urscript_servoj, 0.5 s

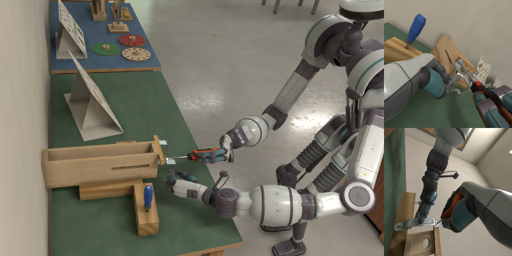R joints 38 1 -39 96 -26 -4 -27, 762 206 966, 99 9 -6, -5 87 49, 35, tips 21 32 153, 30 87 154, 5 88 154. L joints 58 45 -45 75 133 -28 -4, 850 224 896, 10 -95 -29, -99 -10 -1, 1, tips 21 -47 153, 29 -69 155, 6 -69 155. Torso joints 488. Base. Camera 1145 1197 1888, -26 -76 -60, -97 23 13
servoj([0.6682, 0.0242, -0.6726, 1.6737, -0.4555, -0.0783, -0.4702]) # right
rq_move(179) # right
set_thumb([0.021, 0.032, 0.153]) # right
set_index([0.030, 0.087, 0.154]) # right
set_middle([0.005, 0.088, 0.154]) # right
servoj([1.0151, 0.7812, -0.7867, 1.3013, 2.3250, -0.4917, -0.0648]) # left
rq_move(252) # left
set_thumb([0.021, -0.047, 0.153]) # left
set_index([0.029, -0.069, 0.155]) # left
set_middle([0.006, -0.069, 0.155]) # left
set_torso([0.488])
set_base([0.000, 0.000, 0.0000])

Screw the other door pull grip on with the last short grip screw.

servoj([0.6631, 0.0251, -0.6747, 1.6859, -0.4542, -0.0889, -0.4694]) # right
rq_move(211) # right
set_thumb([0.025, 0.069, 0.139]) # right
set_index([0.030, 0.061, 0.147]) # right
set_middle([0.006, 0.075, 0.150]) # right
servoj([1.0110, 0.7846, -0.7846, 1.3082, 2.3270, -0.4928, -0.0657]) # left
rq_move(255) # left
set_thumb([0.024, -0.069, 0.145]) # left
set_index([0.029, -0.051, 0.147]) # left
set_middle([0.006, -0.061, 0.151]) # left
set_base([0.000, 0.000, 0.0001])
